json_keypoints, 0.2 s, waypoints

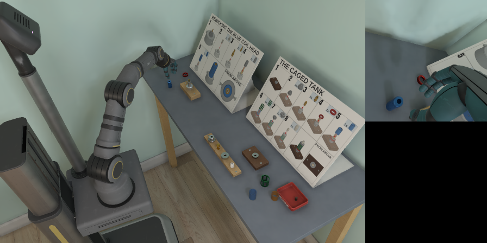R 443 475 905, 0 0 -100, 74 67 0, 31, tips 13 18 104, 20 61 105, 6 61 105. Base. Camera 192 -771 1852, 15 69 -71, 94 -32 -10
{"arm": {"points": [442.8, 474.9, 1025.5, 424.3, 457.9, 905.5, 461.6, 492.0, 905.5], "thumb": [12.6, 17.7, 104.2], "index": [20.3, 60.7, 105.3], "middle": [5.7, 61.1, 105.3]}, "base": [0.0, 0.0, 0.000]}

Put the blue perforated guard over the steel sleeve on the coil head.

{"arm": {"points": [432.0, 486.6, 998.3, 413.6, 469.9, 878.2, 451.1, 504.2, 878.4], "thumb": [12.8, 17.1, 104.2], "index": [20.3, 60.8, 105.3], "middle": [5.8, 61.7, 104.8]}, "base": [0.1, -1.1, 0.001]}
